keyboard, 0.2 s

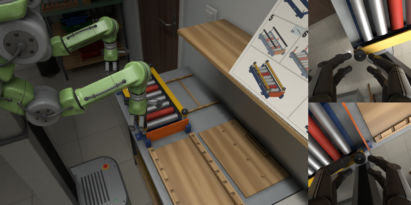R -93 686 615, -7 100 1, -12 0 -99, 39, tips 18 -27 147, 18 27 147, -18 27 147, -18 -27 147. L -246 685 982, -7 100 0, -1 0 -100, 39, tips 19 27 146, 18 -27 146, -18 -27 146, -18 27 146. Base. Camera 799, -3 68 73, 100 5 0

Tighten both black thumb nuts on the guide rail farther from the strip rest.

R> d2 f1 s8 q25 L> d2 f1 s8 q25 x1
